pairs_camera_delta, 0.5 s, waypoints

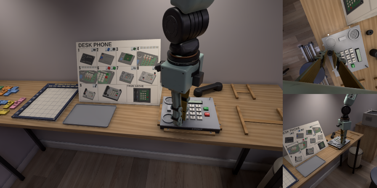R 145 88 614, 11 79 61, 61 -53 58, 24. Camera 520, -11 -79 -61

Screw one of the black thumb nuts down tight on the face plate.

position x=+0 y=+0 z=+0 rotation rx=+5.1 ry=+37.6 rz=+29.0 grip=-11
